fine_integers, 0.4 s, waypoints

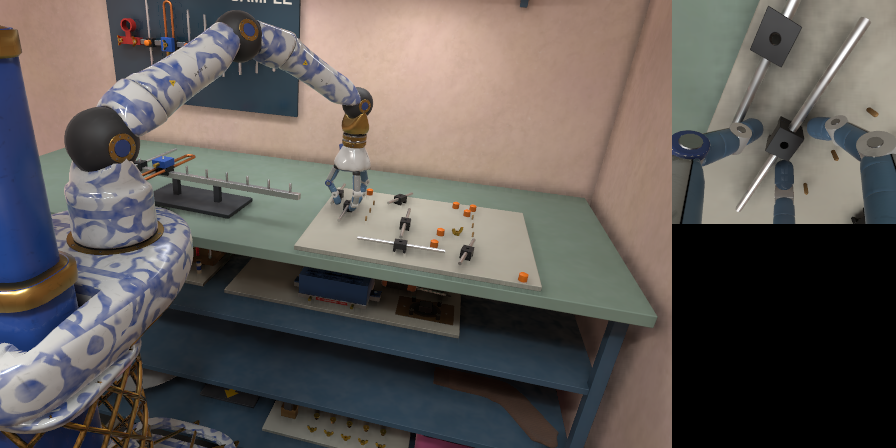R 539 -324 37, 0 1 -100, -2 -100 -1, 43, tips 0 -29 147, 27 16 147, -24 14 147. Base. Camera -607 -553 500, 89 20 -41, 25 -97 6
53868,-32421,3718,-31292,273,61,4301,0,-2902,14672,2692,1586,14718,-2432,1436,14703,0,0,0

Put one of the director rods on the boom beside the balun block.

53868,-32421,3318,-31323,372,137,2712,0,-2105,14672,1934,1109,14699,-1663,980,14708,-7,35,1
